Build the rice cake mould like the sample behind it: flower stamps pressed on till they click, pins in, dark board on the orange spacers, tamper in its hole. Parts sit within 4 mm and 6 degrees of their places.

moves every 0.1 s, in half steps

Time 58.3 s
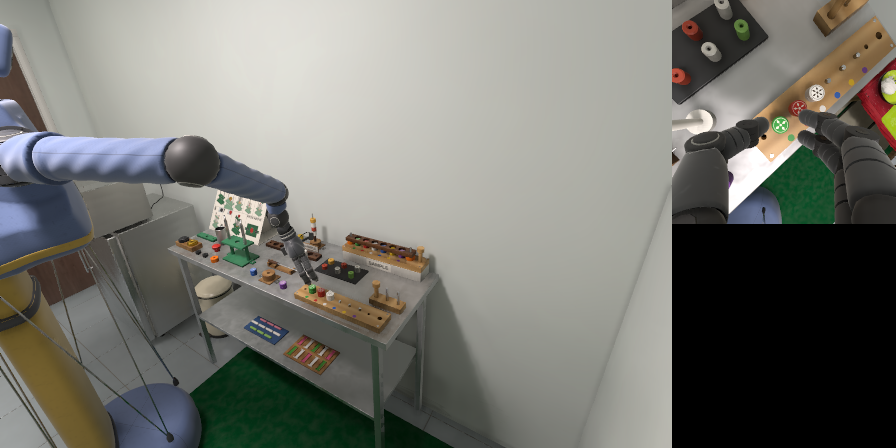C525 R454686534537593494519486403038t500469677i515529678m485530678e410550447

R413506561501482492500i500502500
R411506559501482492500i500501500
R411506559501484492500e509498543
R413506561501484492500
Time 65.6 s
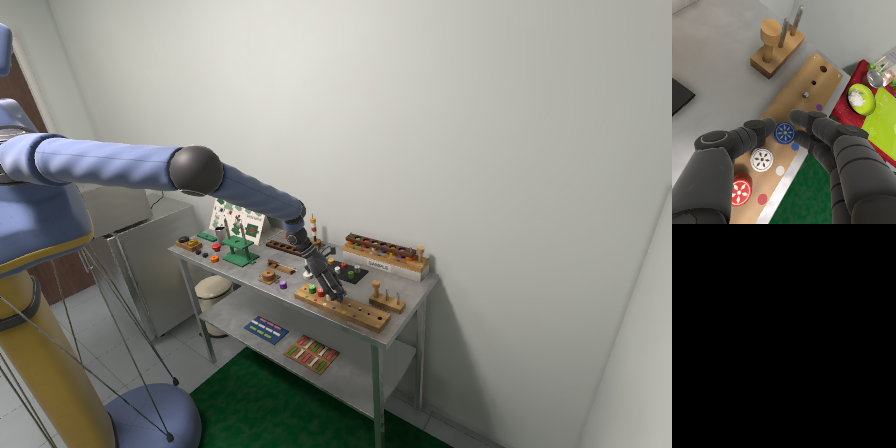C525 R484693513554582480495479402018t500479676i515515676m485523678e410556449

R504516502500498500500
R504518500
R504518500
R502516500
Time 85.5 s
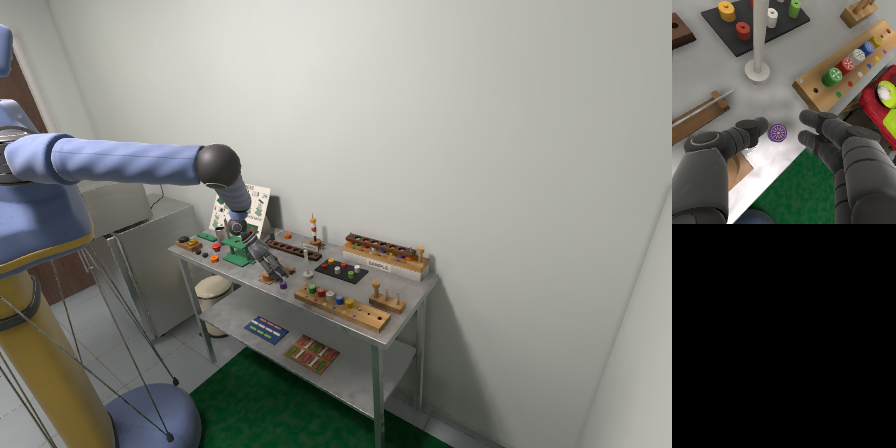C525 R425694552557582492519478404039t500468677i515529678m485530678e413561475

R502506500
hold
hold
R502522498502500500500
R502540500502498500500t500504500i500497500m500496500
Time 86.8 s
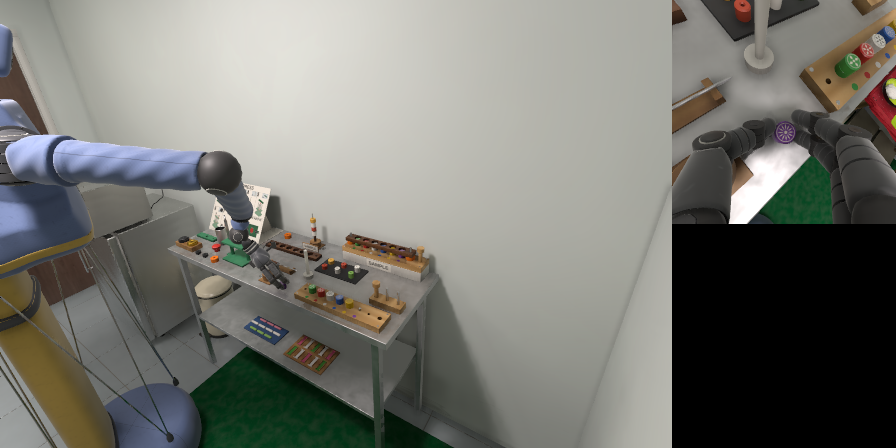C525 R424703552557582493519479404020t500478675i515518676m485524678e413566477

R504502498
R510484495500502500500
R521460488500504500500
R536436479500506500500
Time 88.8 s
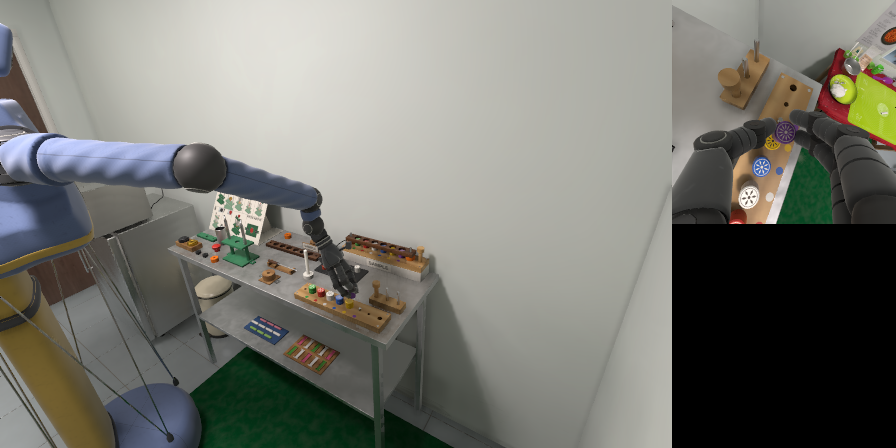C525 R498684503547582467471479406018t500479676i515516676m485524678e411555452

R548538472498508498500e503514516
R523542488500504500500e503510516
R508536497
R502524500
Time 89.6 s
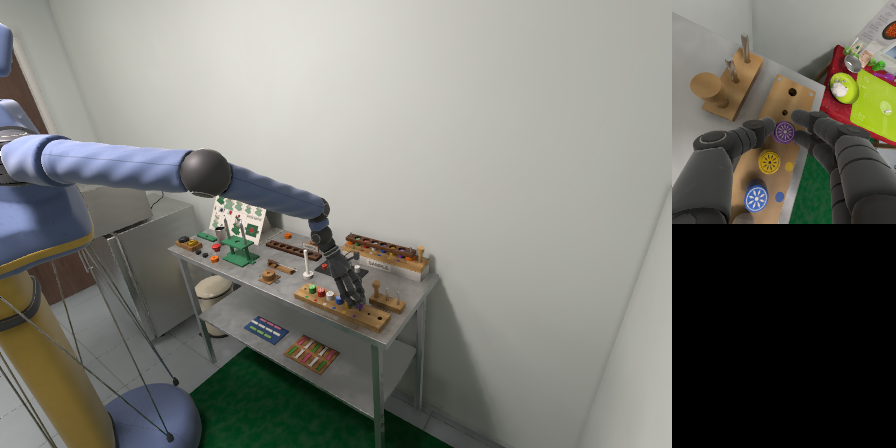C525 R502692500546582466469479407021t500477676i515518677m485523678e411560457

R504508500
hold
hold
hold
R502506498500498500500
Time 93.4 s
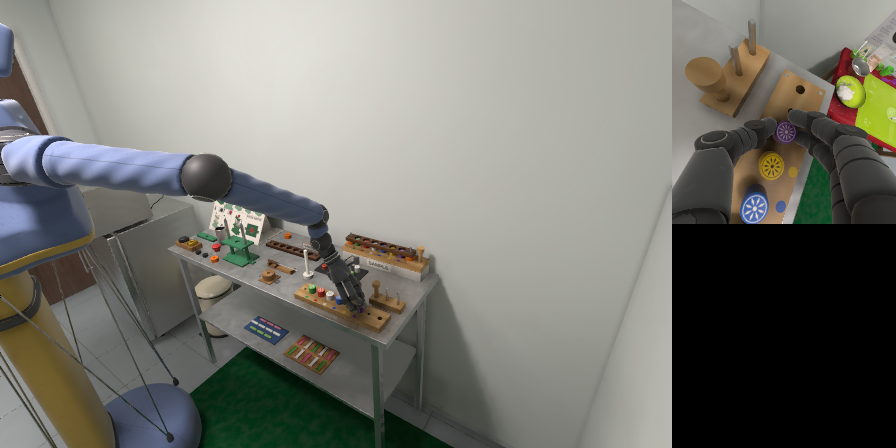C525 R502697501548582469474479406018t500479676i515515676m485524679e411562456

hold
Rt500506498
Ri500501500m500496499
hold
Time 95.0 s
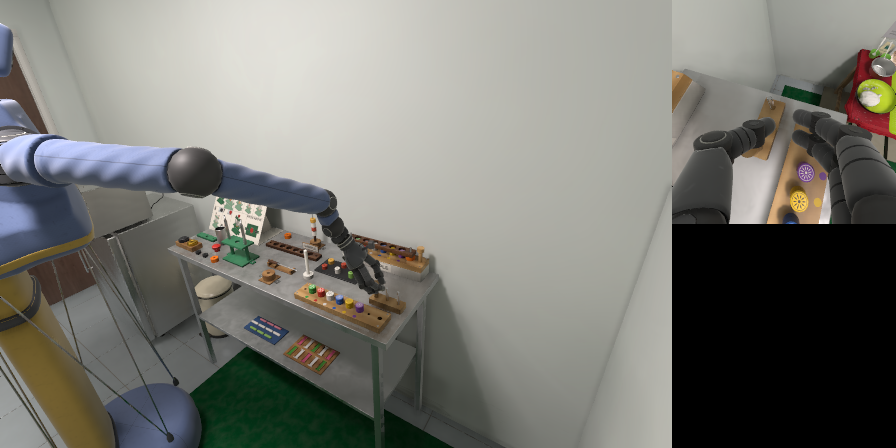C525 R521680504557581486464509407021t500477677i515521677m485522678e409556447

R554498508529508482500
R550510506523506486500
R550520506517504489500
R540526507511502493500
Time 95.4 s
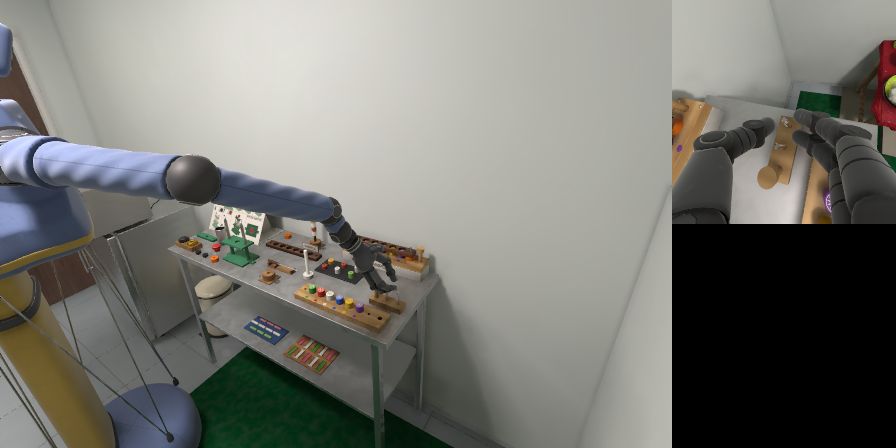C525 R531681505563577494461526412022t500477677i515521678m485522678e408560444

R526526506508502495500
R514522501
R510518499502500498500
R508512501502500498500
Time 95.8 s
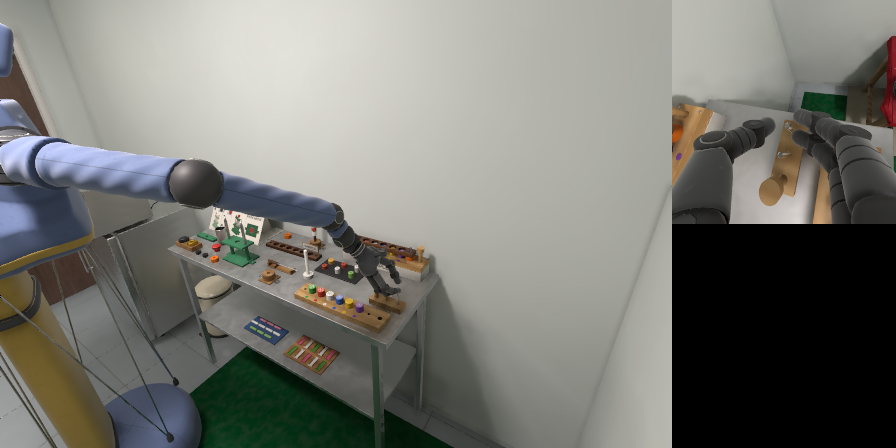C525 R533684506564577496460529413022t500477677i515521678m485522678e408563446

hold
R502508500
hold
hold
R504506500
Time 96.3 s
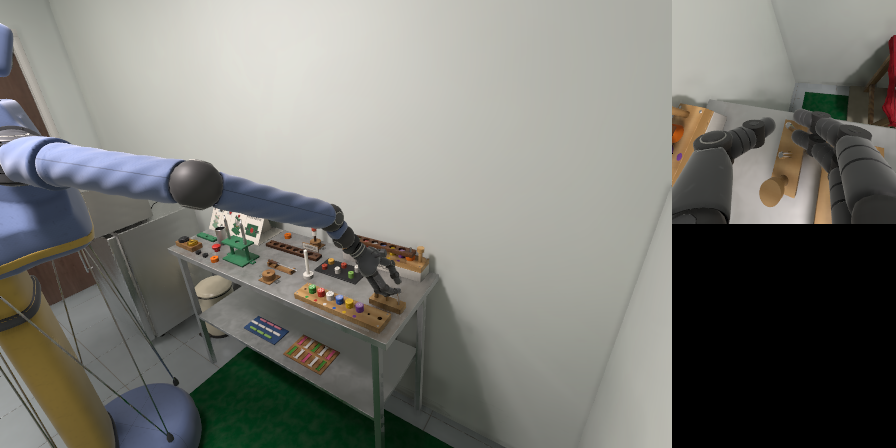C525 R533684506565576497461530413022t500477677i515521678m485522678e408563446

hold
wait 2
R504508500
hold
hold
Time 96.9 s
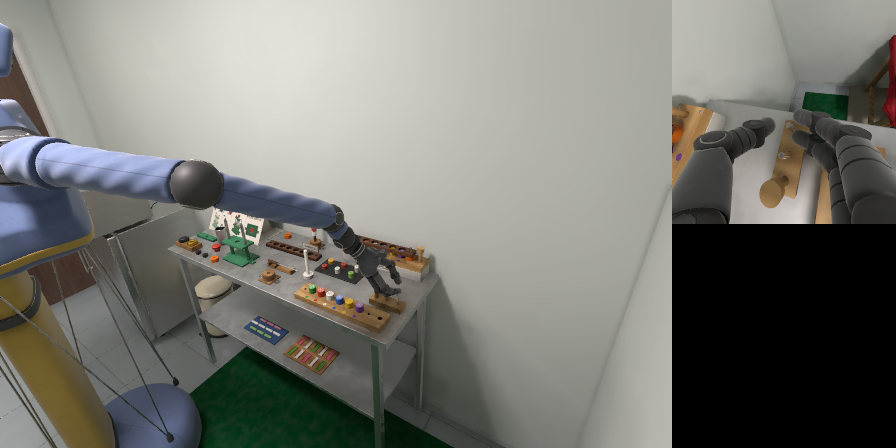C525 R534685506565576497461530413022t500477677i515521678m485522678e408564446

hold
R504522498
R504538498t500504500i500496500m500495500
R502546500t500503499i500497499m500498499
R504538500t500503500i500496500m500497500
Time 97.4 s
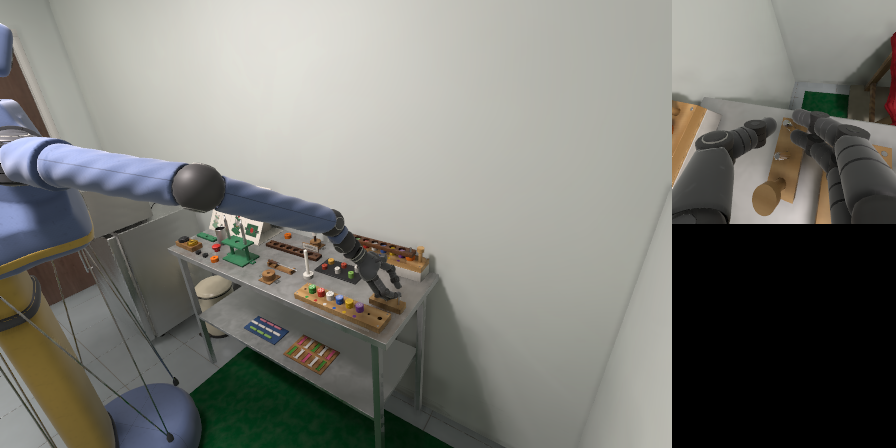C525 R534690506565576497461530413017t500480677i515519678m485519678e409567448

R504528498t500502499i500498499m500498499
R502520500t500505499i500496499m500496499
Rt500501500i500499500m500499500
R502506500t500503499i500497499m500498499
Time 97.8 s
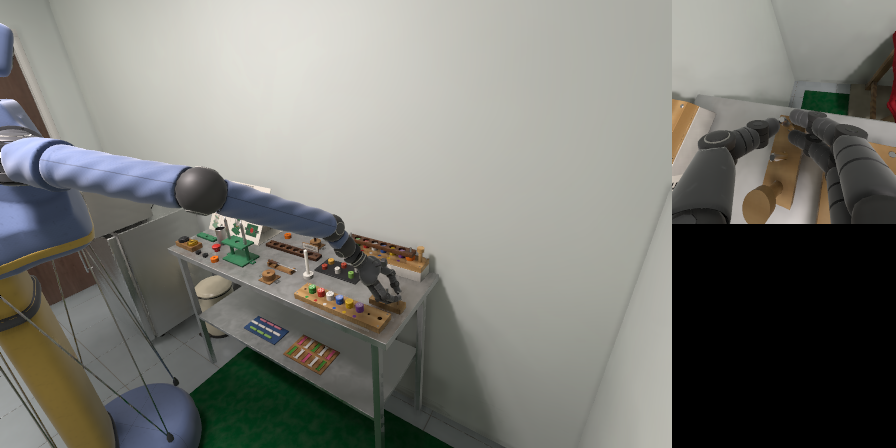C525 R534694506565576497460530413010t500483676i515516677m485516677e408569450

Rt500498501i500501501m500501501
Rt500502501i500497501m500497501
Rt500503501i500497501
Rt500504500i500495500m500495500
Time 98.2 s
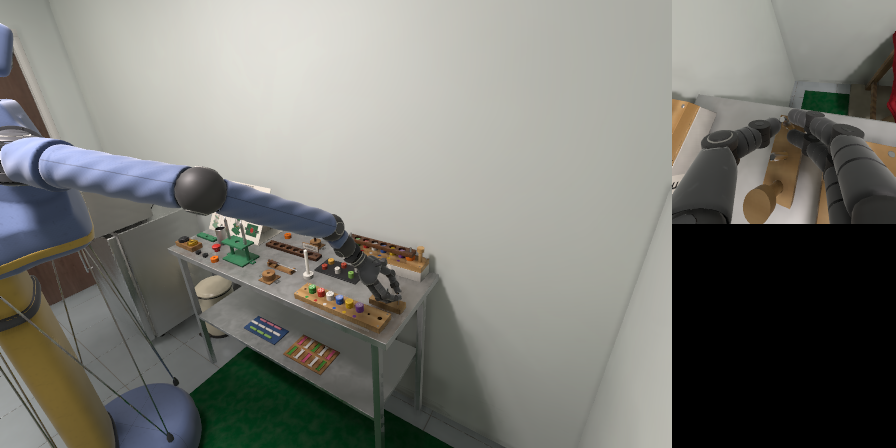C525 R533693506565576497461530413006t500485677i515514678m485514678e408568449

Rt500505500i500494500m500494500
Rt500505500i500494500m500495500
Rt500499500i500500499m500495500
Rt500502498i500497498m500499499
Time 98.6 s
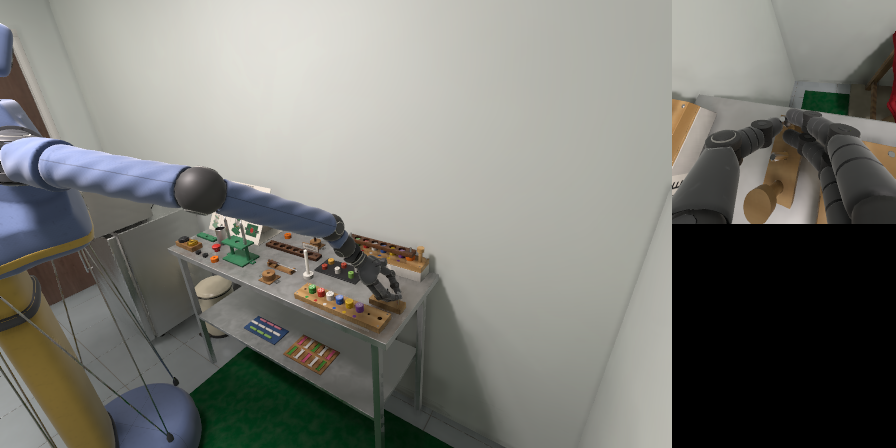C525 R533693506565576497461530413002t500486677i515512679m485509678e408569450

Rt500506497i500494497m500498498
Rt500510496i500492497m500496497
Ri500492497
Rt500507497i500491497
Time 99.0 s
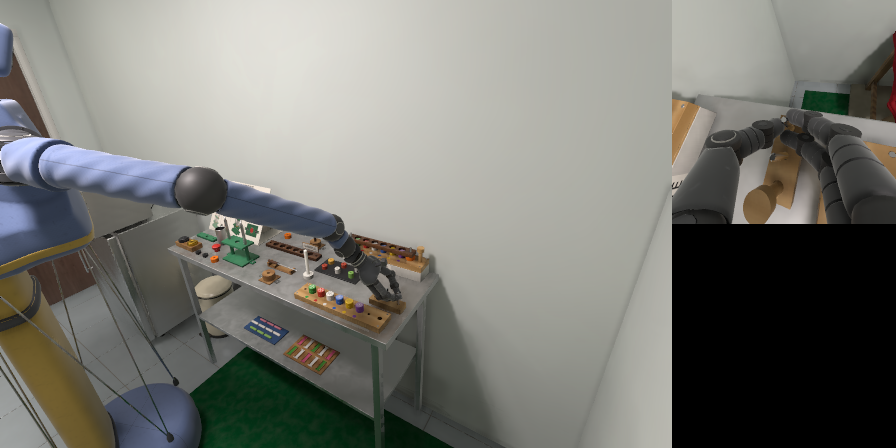C525 R534693506565576497461530413000t500489676i515512678m485505676e408569450

hold
hold
R504482500i500490496
R504456500
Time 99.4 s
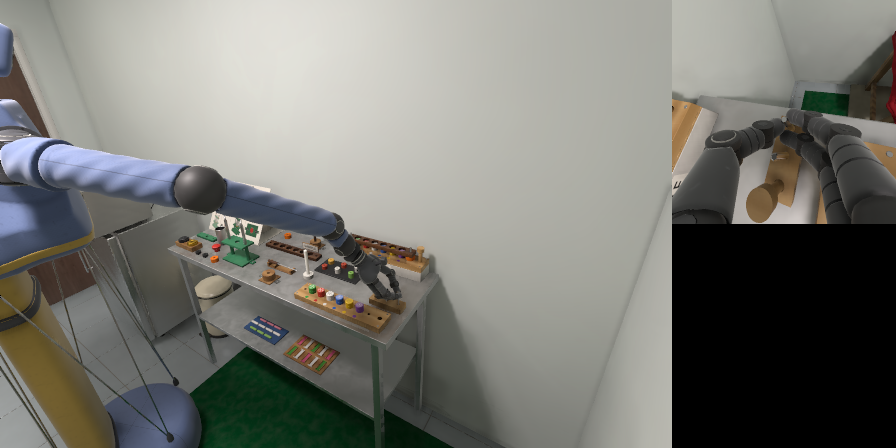C525 R534690506565576497461530413000t500489675i515512679m485505675e408568449

R504428500
R498416498
R485406507e493442457
R465414515e490440451
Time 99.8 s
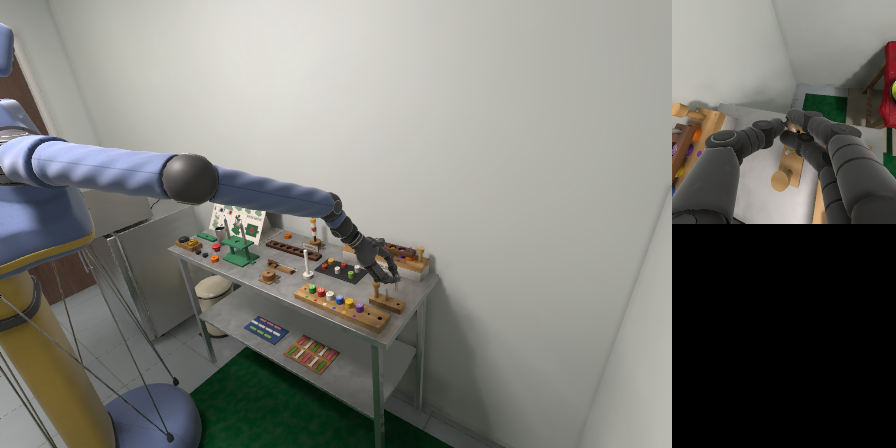C525 R531672507565576497461530413000t500489675i515512679m485505675e407558441

R436450527500502502500
R413488535
R401512540
R399520540
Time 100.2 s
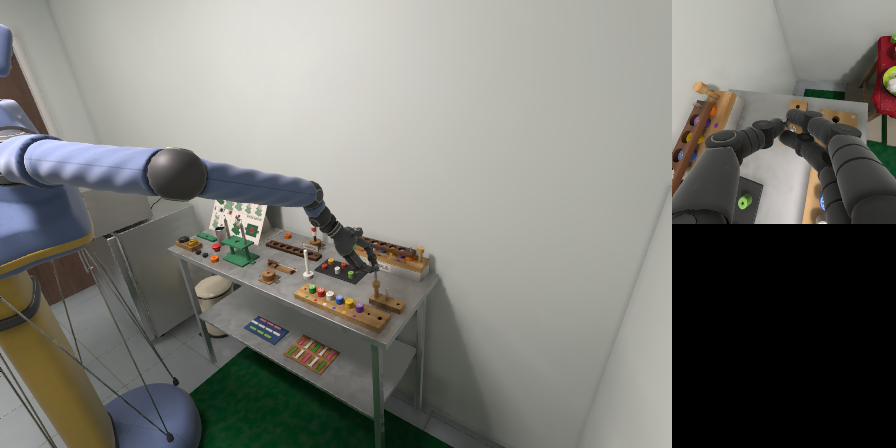C525 R512667514565576496460530413000t500489675i515512679m485505675e405553434

R399526540500502502500
R401524540e497496490
R399522540t500505498e499496492
R397520540e500498496
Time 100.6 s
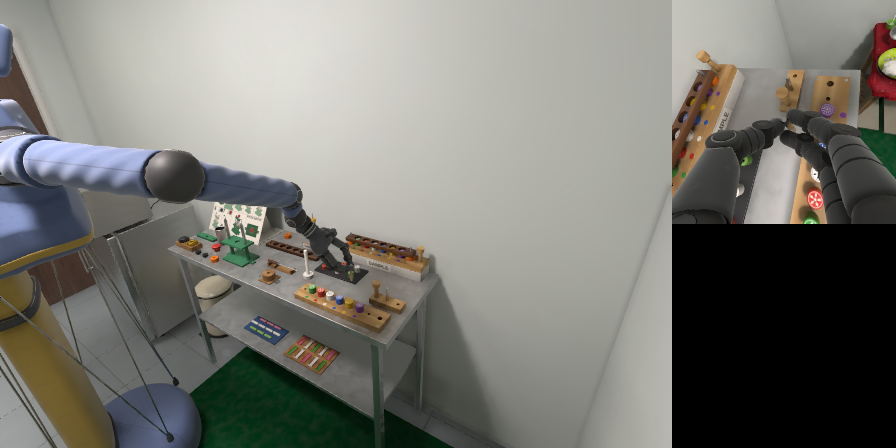C525 R490670522565576496460530413000t500489675i515512679m485505675e405553432

R395520538500502502500e502502506
R397518540e507500515
R399520540
R399522540
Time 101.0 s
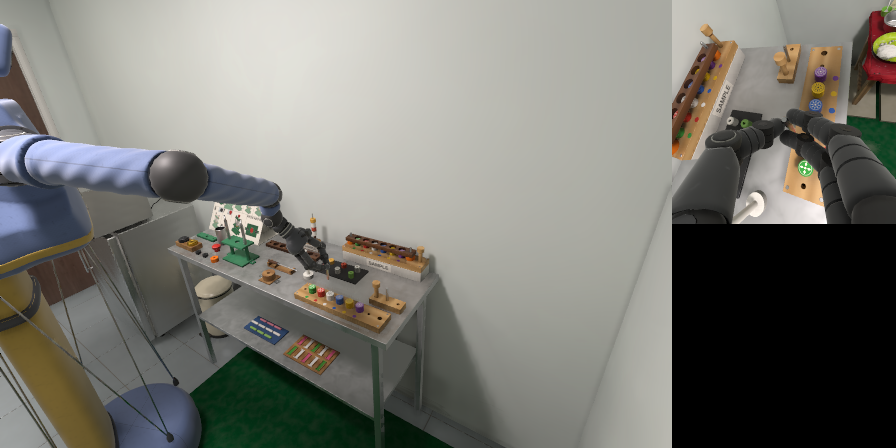C525 R468672530565576496460530414000t500489676i515512679m485505675e406555435

R397522540
R399524536498502502500
R421532530e516512551
R446544522
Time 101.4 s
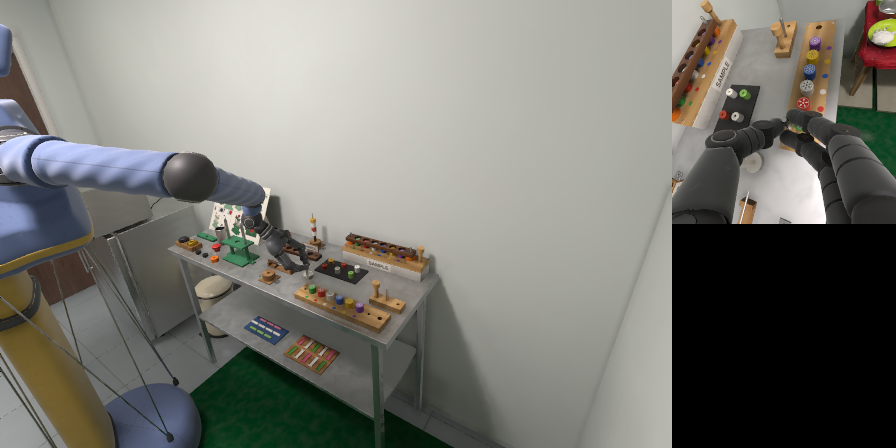C525 R449677537565576496459530414000t500489676i515512679m485505675e408558443

R473546512500502502500
R492540503
R502528500
R502522498
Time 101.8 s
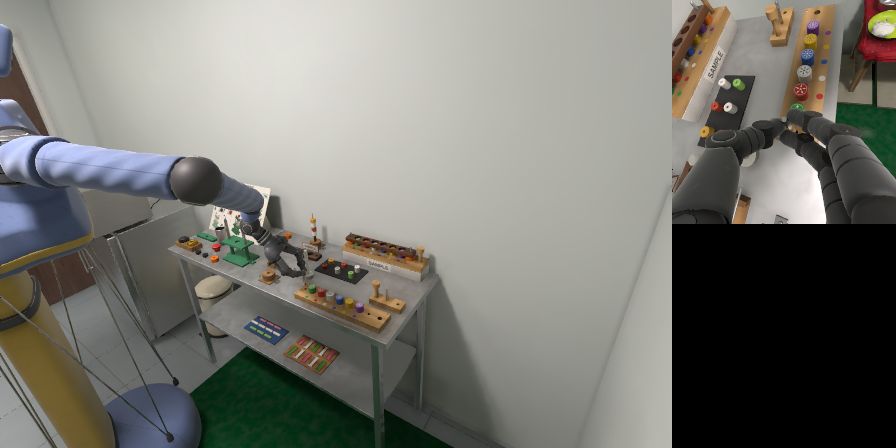C525 R447683539565576495459530414000t500489676i515512679m485505675e409562447

hold
R502510500
Ri500489495
hold
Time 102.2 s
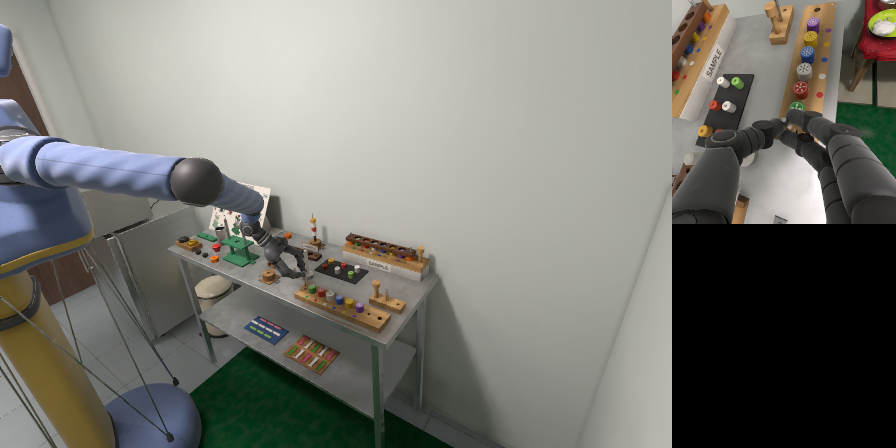C525 R447684539565576495459530414000t500489676i515512678m485505675e409563448

hold
R504504498
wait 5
R502504500
hold
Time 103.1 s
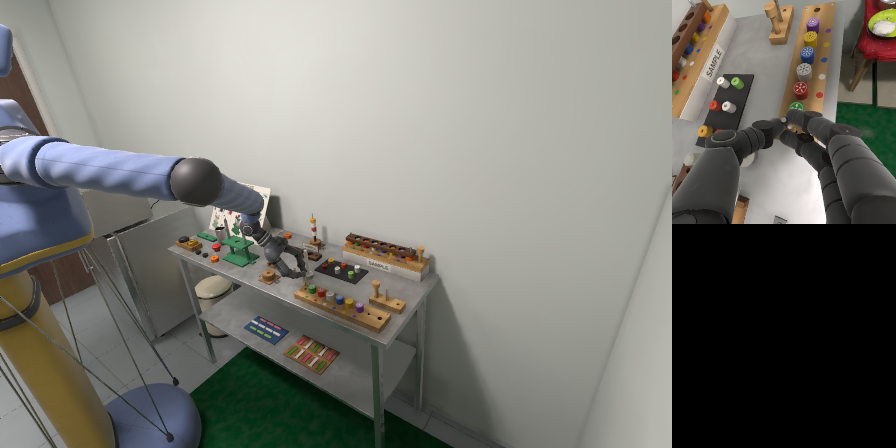C525 R447684539565576495459530414000t500489676i515512678m485505675e409563448

hold
hold
R504512500
R504518502498500500500
R502522502
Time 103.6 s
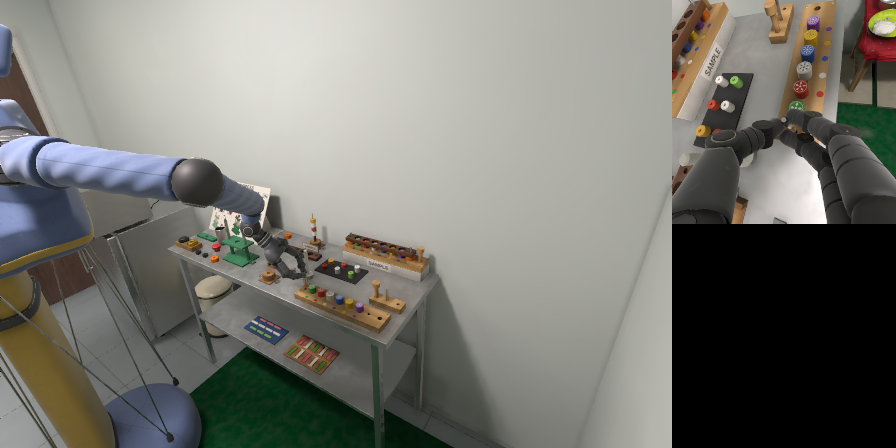C525 R447686539565576495459529414000t500489676i515512678m485505675e409563449

R502520502498500500500
R502518498
R502516498
R502522498
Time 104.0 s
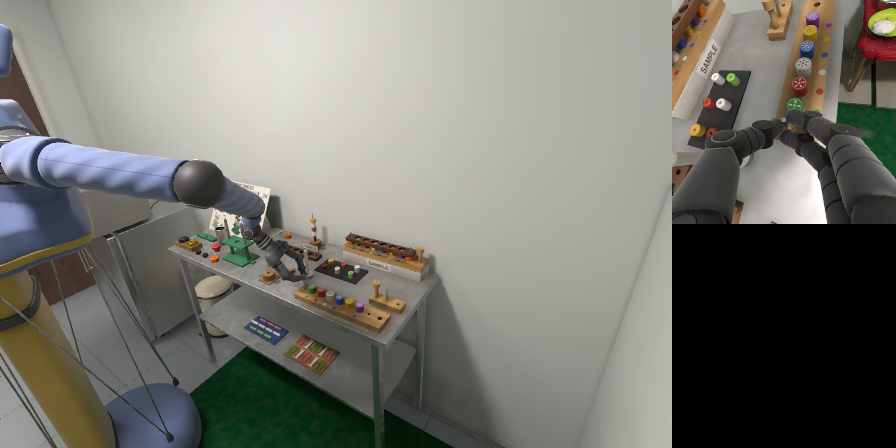C525 R447689539565576494459529414000t500489676i515512678m485505675e409565450

R504528500
R504526500
R504520500t500504499i500489495
R502512500
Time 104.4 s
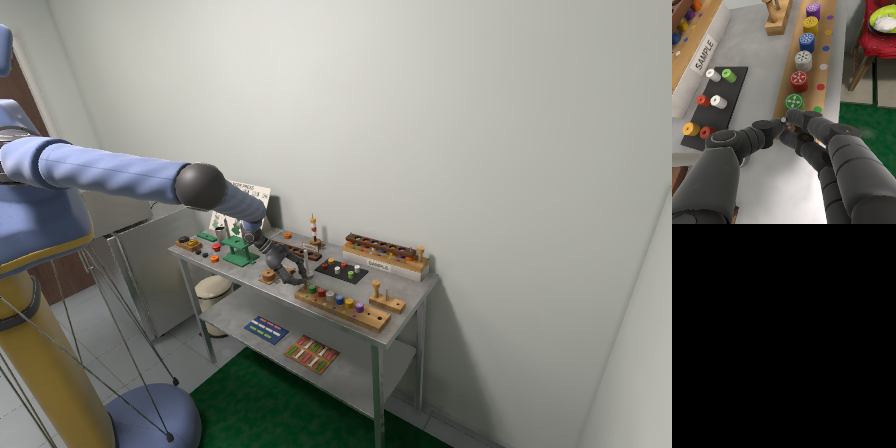C525 R447693539565576494459529414000t500489676i515511678m485505675e409567451

hold
hold
hold
Rt500503499i500495498
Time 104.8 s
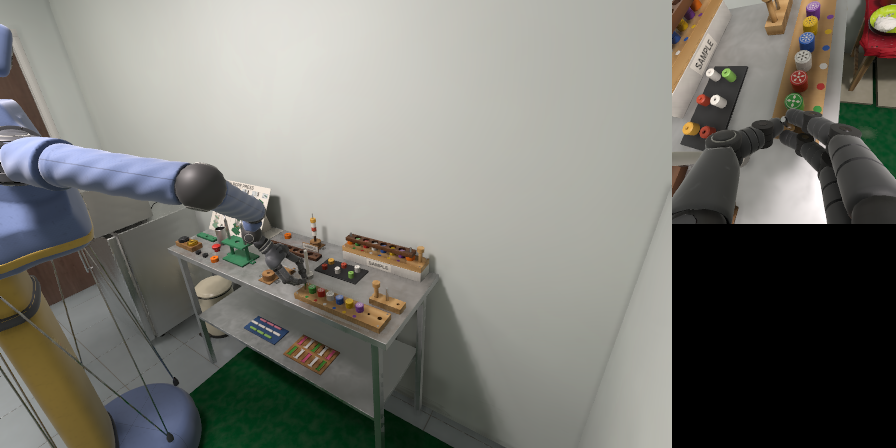C525 R447693539565576494459529414000t500488676i515511678m485505675e409567451

Rt500501500i500500501
Rt500498500i500502500m500502500
Rt500497500i500502499m500503500
Rt500496500i500503499m500505500
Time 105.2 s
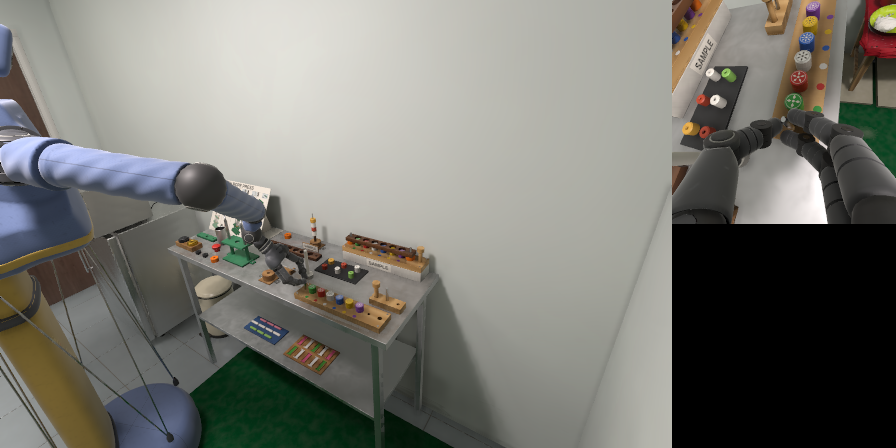C525 R447693539565576494459529414002t500486676i515514678m485507675e409567451

Rt500492500i500508500m500510501
Ri500507500m500511502
Rt500495500m500509502
Rm500506502
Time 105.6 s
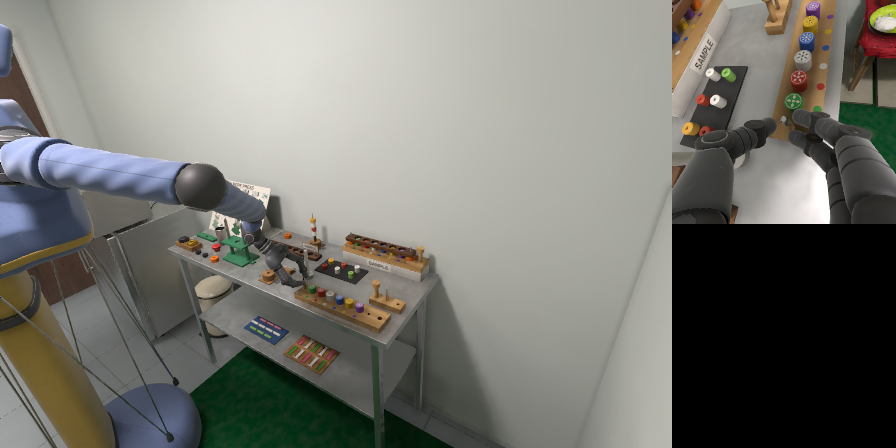C525 R447693539565576494459529414018t500479676i515521678m485517677e409567451

Rt500499500
R504494500
R504472500m500501500e502476494
R504446500m500501500e503464488
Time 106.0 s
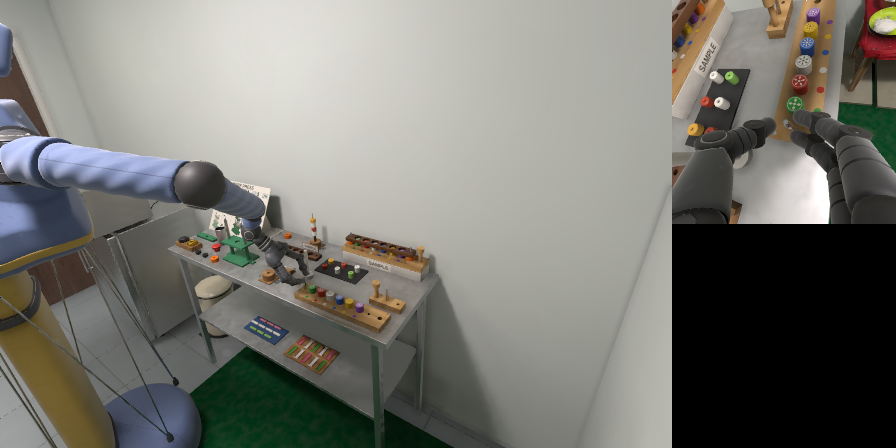C525 R447688539565576495459529414020t500478676i515521678m485520678e409565450

R506424498e501456484
R527428492t500499500m500502500e498458476
R562450481e495464461
R589478471500502500500m500501500e491476457
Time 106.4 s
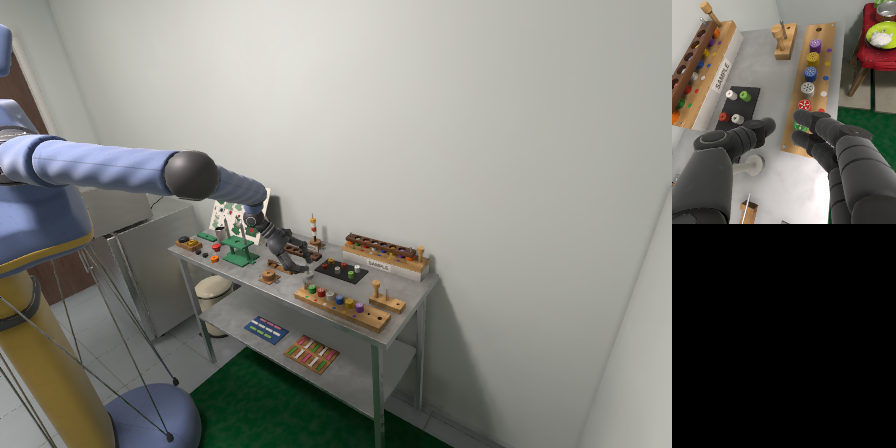C525 R454675536565576494459529414021t500477677i515521678m485521678e409558445

R601498466e489488459
R605506466502502500500e489490467
R605508466e490490471
R603508466e492490475
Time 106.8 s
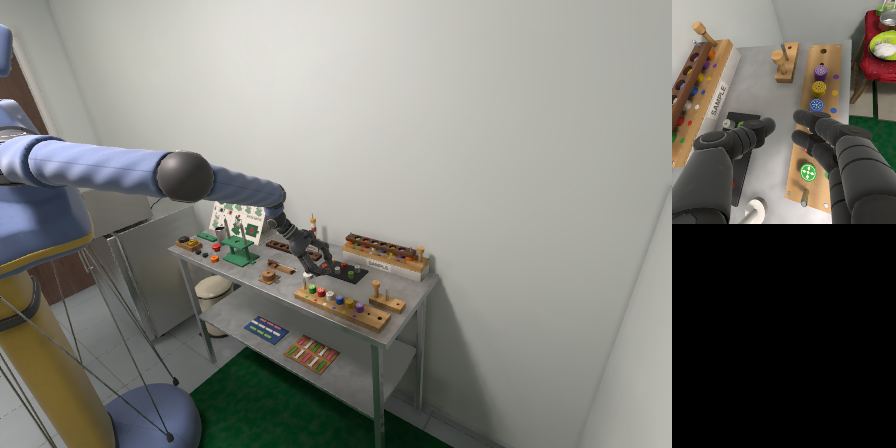C525 R476675529564576493457529414021t500477677i515521678m485521678e407556439

R603508466502500500500
R603508466
R605508466
R605508466500502498500
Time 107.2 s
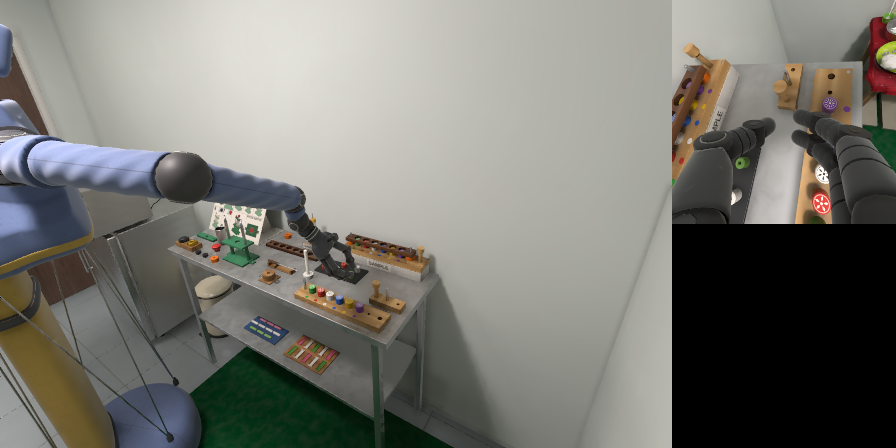C525 R497676522564577493456529415021t500477677i515521678m485521678e406556438

R605508466
R603508466e503498510
R603508466502502498500e505500516
R589516471e505504516
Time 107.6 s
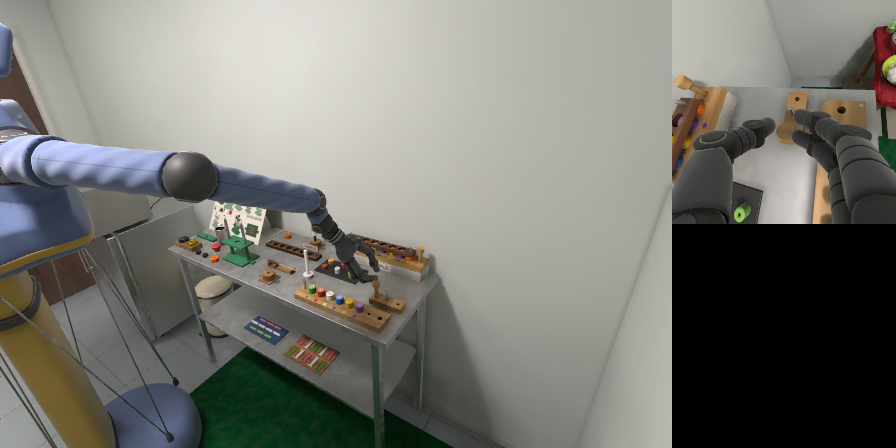C525 R518676515564576492454529416021t500477677i515521678m485521678e408557442

R566530479e505510518
R541536485
R521534492
R508526499
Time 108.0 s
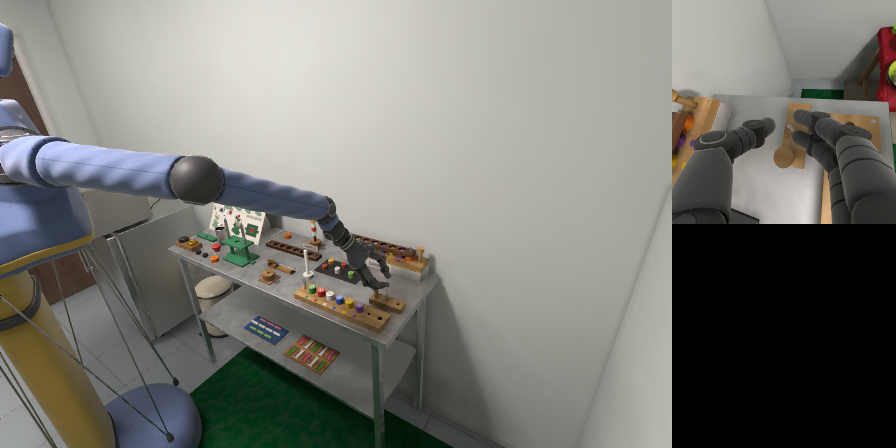C525 R525682513564576492454530416021t500477677i515521678m485521678e409561447

R502520502
R502514500
R502512498
hold
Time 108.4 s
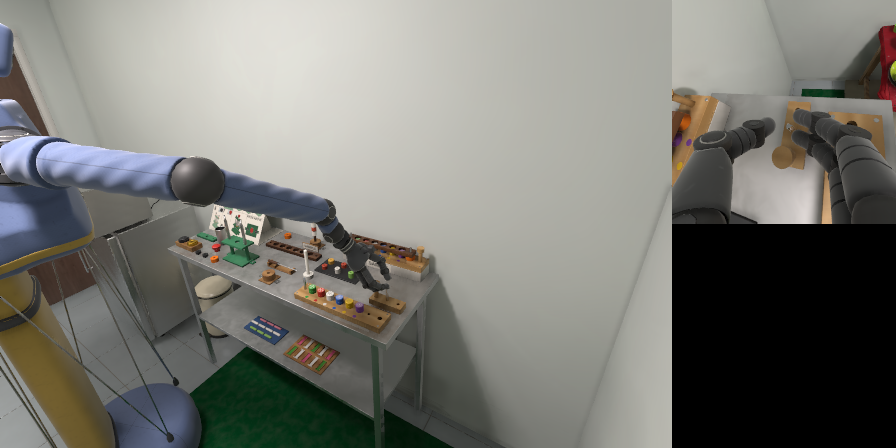C525 R525684513564576492455530416021t500477677i515521678m485521678e409562447

hold
R504506500
hold
hold
R504524500
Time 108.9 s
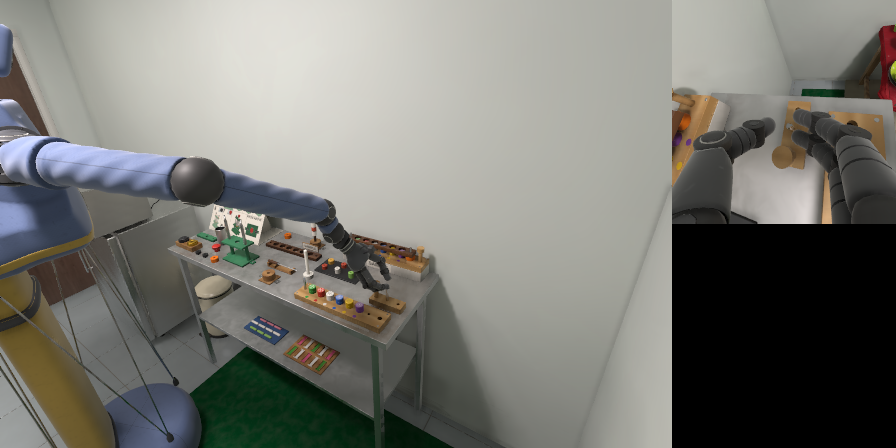C525 R525684513564576492455530416021t500477677i515521678m485521678e409562448

R504540500500500502500t500504500i500496500m500496500
R502544500t500502500i500498500m500498500
R502538500t500505498i500496499m500496499
R502528500t500501500i500499500m500499500
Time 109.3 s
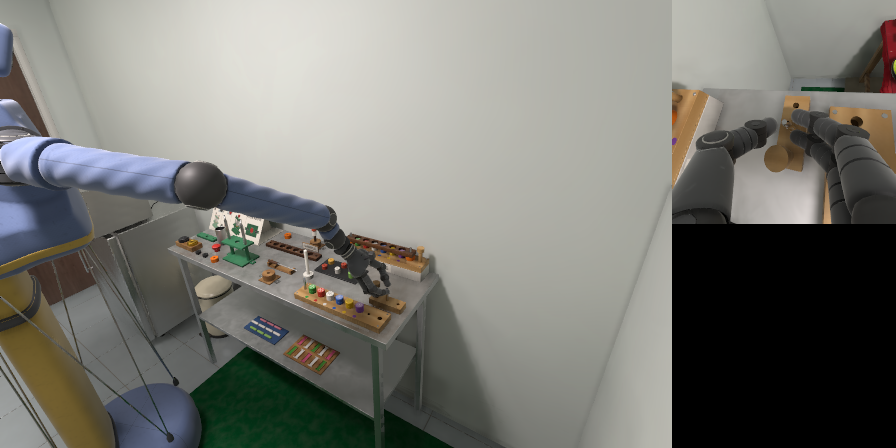C525 R525691513564577492454529416016t500480676i515519678m485519678e409566451

R502518500t500503499i500497499m500497499
R502510500t500500501i500499500m500499500
Rt500501500i500499500m500499500
R502506500t500501501i500498501m500498501
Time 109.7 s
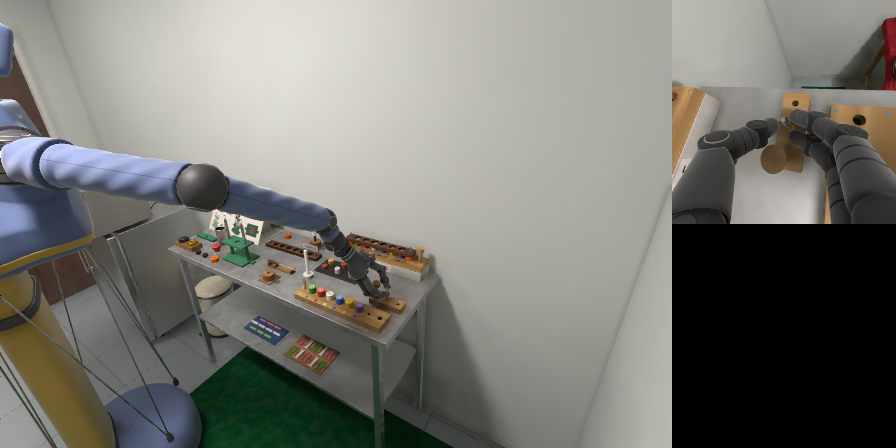C525 R525693513564577492454529416012t500482676i515517678m485517678e409567451

Rt500504501i500496501m500496501
Ri500496500
Rt500505500i500495500m500495500
Rt500506500i500494500m500494500
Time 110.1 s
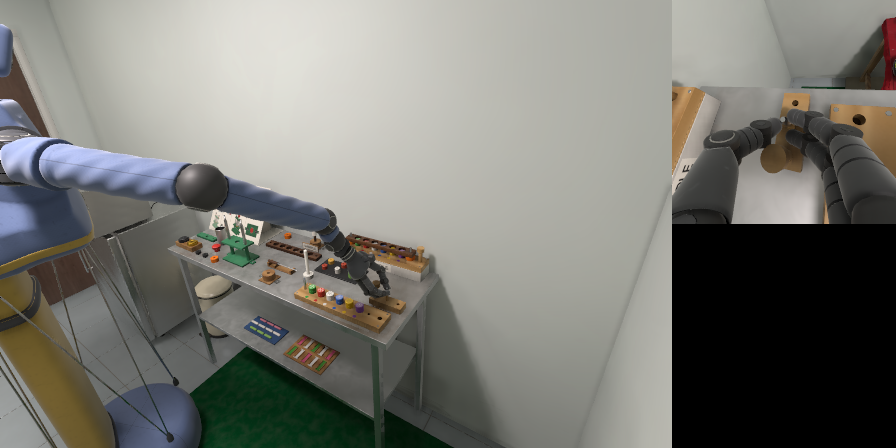C525 R524693513564577492454530416004t500486677i515513678m485513678e409567451

Rt500503500i500498500m500494500
Rt500502499i500498499m500499499
Rt500505497i500495497m500498498
Rt500508496i500493497m500497498
